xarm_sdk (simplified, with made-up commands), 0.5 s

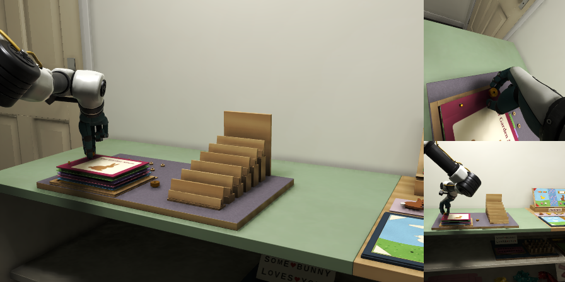R 368 -381 80, 0 -1 -100, 90 44 0, 30, tips 15 24 124, 24 70 125, 6 69 125, -10 40 66, -22 40 59. Base. Camera -793 -989 400, 95 21 -23, 21 -98 -1
arm.set_servo_cartesian([367.8, -380.6, 79.5, -179.8, 0.2, 116.4])
arm.set_gripper_position(269)
arm.move_thumb(14.8, 24.2, 124.3)
arm.move_index(23.7, 69.8, 124.8)
arm.move_middle(6.1, 69.3, 125.0)
arm.move_ring(-9.9, 40.4, 65.8)
arm.move_little(-21.9, 39.7, 58.7)
base.move(0.0, 0.0, 0.0)

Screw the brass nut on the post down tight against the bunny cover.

arm.set_servo_cartesian([369.8, -383.5, 79.2, -179.7, 0.1, 168.9])
arm.set_gripper_position(268)
arm.move_thumb(15.0, 24.3, 124.3)
arm.move_index(23.7, 69.7, 124.8)
arm.move_ring(-9.9, 40.4, 65.7)
arm.move_little(-20.9, 38.7, 59.8)
base.move(0.0, -0.2, 0.0)
